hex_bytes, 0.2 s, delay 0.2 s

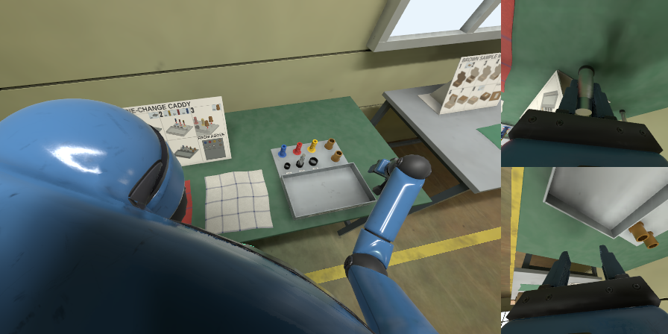R 521 624 365, 28 86 42, -83 0 55, 56. L -561 700 491, 26 94 22, -66 0 75, 28. Base. Camera 760, 0 84 53, 100 0 0

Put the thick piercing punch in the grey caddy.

80080080080080080068674B98164971D868784FFF800800800
